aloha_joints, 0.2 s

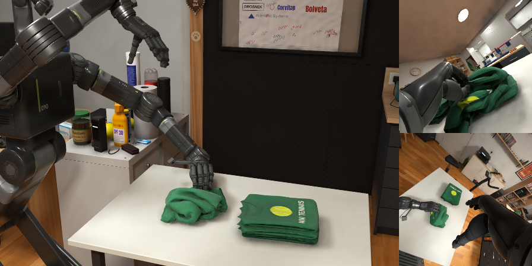R joints 123 15 -77 90 -95 102 -106, 437 5 1301, 0 0 -100, 100 0 0, 96, tips 15 -12 123, 21 106 124, 4 106 125, -13 107 122, -28 104 102. L joints 57 27 -89 48 16 53 48, 578 60 865, 31 -76 -57, -21 53 -82, 0, tips 16 -44 121, 21 -59 125, 4 -58 124, -12 -56 122, -28 -59 109. Torso joints 336. Base. Camera 1019 -1234 1531, -30 90 -32, 95 32 0
[1.001, 0.478, -1.560, 0.837, 0.285, 0.926, 0.840, 0.00, 0.016, -0.044, 0.121, 0.021, -0.059, 0.125, 0.004, -0.058, 0.124, -0.012, -0.056, 0.122, -0.028, -0.059, 0.109, 2.139, 0.265, -1.345, 1.575, -1.660, 1.774, -1.853, 1.00, 0.015, -0.012, 0.123, 0.021, 0.106, 0.124, 0.004, 0.106, 0.125, -0.013, 0.107, 0.122, -0.028, 0.104, 0.102, 0.336, 0.000, 0.000, 0.000]

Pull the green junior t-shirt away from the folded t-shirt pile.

[1.001, 0.478, -1.560, 0.837, 0.285, 0.925, 0.840, 0.00, 0.019, -0.066, 0.111, 0.020, -0.044, 0.119, 0.004, -0.052, 0.122, -0.012, -0.054, 0.122, -0.028, -0.057, 0.109, 2.139, 0.265, -1.345, 1.575, -1.660, 1.774, -1.853, 1.00, 0.015, -0.012, 0.123, 0.021, 0.106, 0.124, 0.004, 0.106, 0.125, -0.013, 0.107, 0.122, -0.028, 0.104, 0.102, 0.336, 0.000, 0.000, 0.000]
